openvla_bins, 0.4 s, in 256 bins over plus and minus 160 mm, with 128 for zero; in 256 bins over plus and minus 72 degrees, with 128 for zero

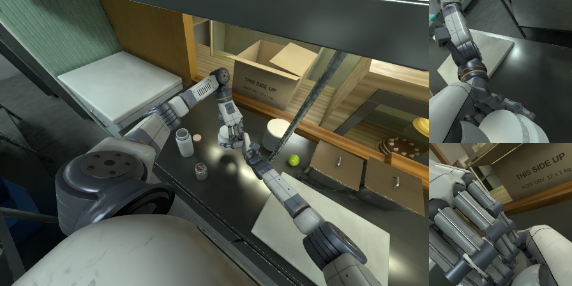R 59 -26 662, -83 -19 53, 48 -73 49, 79, tips 15 1 124, 20 96 125, 3 96 125, -13 96 122, -28 92 108. L 52 -47 627, -1 57 82, -48 -72 49, 72, tips 16 -3 124, 22 -88 126, 4 -92 126, -12 -88 121, -28 -87 109. Head 37 54. Camera 650, 0 -58 -81

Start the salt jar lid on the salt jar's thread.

128 128 128 128 128 128 172 128 128 128 128 127 128 128 128 128 129 129 127 128 128 128 128 128 128 128 128 128 245 128 136 128 127 119 128 128 122 128 128 119 128 128 119 125 128 128
